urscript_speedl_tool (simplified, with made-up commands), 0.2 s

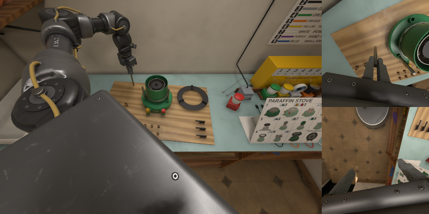R 423 334 -25, 0 100 0, -31 0 95, 110. L -196 545 646, 0 100 0, 77 0 -64, 10. Base. Head 43 56. Camera 778, 0 83 56, 100 0 0

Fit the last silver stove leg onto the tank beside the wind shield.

right: speedl(in_tool([0.000, 0.000, 0.000, 0.00, 0.00, 0.00]), a=5)
right: rq_move(0)
left: speedl(in_tool([0.203, 0.161, -0.005, 0.00, -0.01, -0.92]), a=5)
left: rq_move(255)
set_base([0.000, 0.000, 0.00])
set_head([0.00, 0.00])
